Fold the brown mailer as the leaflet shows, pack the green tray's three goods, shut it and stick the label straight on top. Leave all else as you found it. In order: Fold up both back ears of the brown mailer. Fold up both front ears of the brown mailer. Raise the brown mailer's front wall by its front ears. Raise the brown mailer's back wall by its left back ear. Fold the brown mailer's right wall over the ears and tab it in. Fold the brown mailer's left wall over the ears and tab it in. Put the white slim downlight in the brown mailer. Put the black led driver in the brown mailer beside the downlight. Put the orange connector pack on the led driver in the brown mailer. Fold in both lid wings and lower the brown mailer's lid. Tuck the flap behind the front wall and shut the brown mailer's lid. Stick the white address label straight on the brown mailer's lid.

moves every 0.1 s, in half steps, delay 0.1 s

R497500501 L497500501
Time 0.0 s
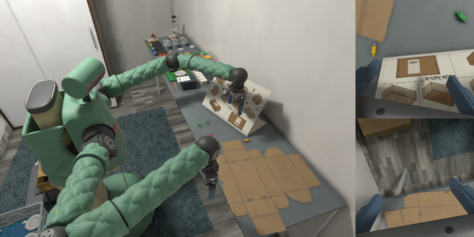C540 R517693377500600500471500596110e416639300 L573702509500600500471500596110e482664596

R497498501 L497498501
R496492501e513494500 L497492501e506492487
R496482501e513484500 L497482501e506482487
R497474501e515476501 L497472503e506472487
R497468501e515470501 L497466503e506466487
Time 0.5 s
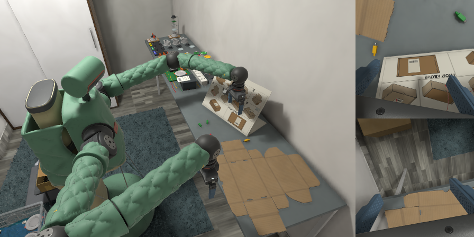C540 R517690377500600500471500596110e416637300 L573700508500600500471500596110e482662596

R497458501e515462501 L497458501e507456485
R496450501e512458502 L497452501e507452485
R496446501e512458502 L497446501e506452483
R497450501e514460503 L497448501e505454485
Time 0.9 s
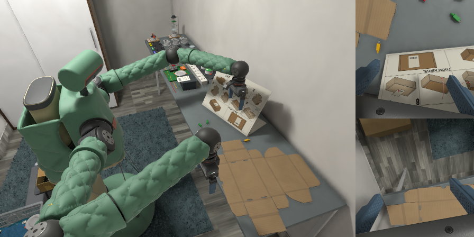C540 R517682377500600500471500596110e416629300 L573691509500600500471500596110e482653596

R497460501e515464501 L496460501e507460485
R497460501e515462501 L497462501e507460485
R497458501e515460501 L497458501e507458485
R496456501e515460501 L497456501e507458485
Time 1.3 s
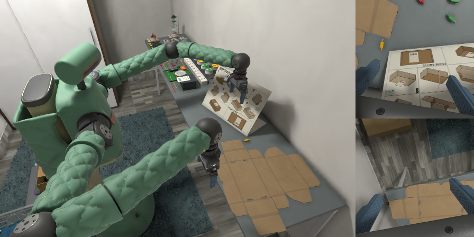C540 R517671377500600500471500596110e416619300 L573681509500600500471500596110e482644596

R496456501e515460501 L496456501e507456485
R496454501e515458501 L497456501e507454485
R496456501e515458501 L497456503e507456485
R497456501e515458501 L497456503e507456485
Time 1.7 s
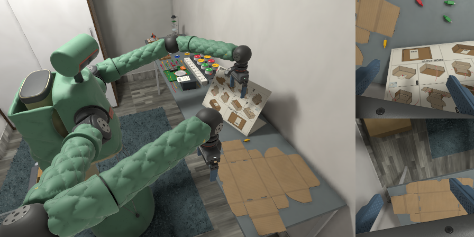C540 R517661377500600500471500596110e416610300 L573671509500600500471500596110e482634596

R497454501e516458501 L497456501e507454485
R497454501e515458501 L497456501e508454484
R496458501e515460501 L496458501e508456484
R496462501e515462501 L496460501e507460485
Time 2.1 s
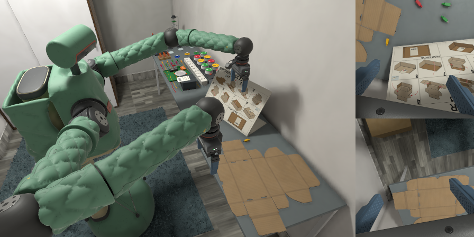C540 R517652377500600500471500596110e416600300 L573661509500600500471500596110e482624596

R496460501e516462501 L497458501e508458484
R497454501e516460501 L497454501e508456484
R497456501e516460501 L497456501e508456484
R495458503e516460501 L497460503e508458484
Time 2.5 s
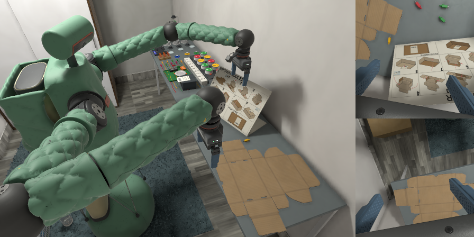C540 R517642377500600500471500596110e416590300 L573652508500600500471500596110e482615596

R495458503e515460501 L497458503e508458484
R496456501e516460501 L497454501e508456484
R496456501e516460501 L496456501e508456484
R497456501e516458501 L496458501e508456484
